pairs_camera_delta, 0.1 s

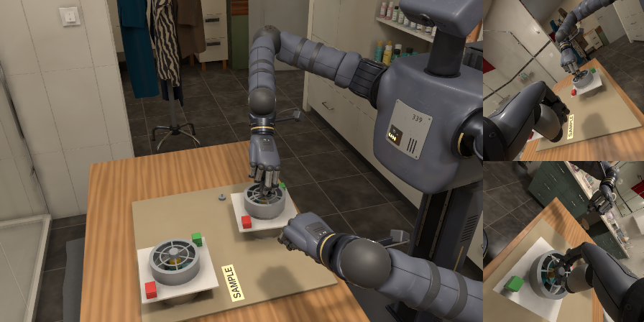R 59 70 1072, -16 87 47, 22 50 -84, 14, tips 15 35 124, 24 65 125, 6 63 125, -10 43 56, -22 41 51. L 117 171 826, -19 55 81, 41 80 -44, 0, tips 21 -44 80, 18 -47 124, 6 -44 74, -10 -40 66, -22 -39 60. Base. Camera 757, -2 -85 -52

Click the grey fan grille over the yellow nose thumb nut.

R: position x=+0 y=+3 z=+1 grip=-14 thumb thumb_x=+2 thumb_y=+18 thumb_z=-6 index index_x=-1 index_y=-9 index_z=-3 middle middle_x=+0 middle_y=-9 middle_z=-3 ring ring_x=+0 ring_y=-1 ring_z=+0 little little_x=+1 little_y=+0 little_z=+1 | L: position x=+0 y=+0 z=+0 thumb thumb_x=+0 thumb_y=-1 thumb_z=+0 index index_x=+0 index_y=-1 index_z=+1 middle middle_x=+0 middle_y=+0 middle_z=+1 ring ring_x=+0 ring_y=+0 ring_z=-1 little little_x=+0 little_y=+0 little_z=+0 | base forward=+0 left=+0 turn_left=+0.0
